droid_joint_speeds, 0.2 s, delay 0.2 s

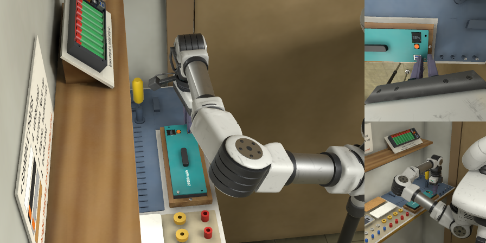R joints -7 110 85 107 70 89 -103, 547 -354 43, 0 0 -100, 4 -100 0, 12. Torso joints 478. Camera 899 635 1021, -23 -69 -68, -95 32 0

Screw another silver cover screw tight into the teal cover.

[-0.01, 0.22, 0.18, -0.01, -0.18, -0.22, -1.71, 1.00, 0.000]
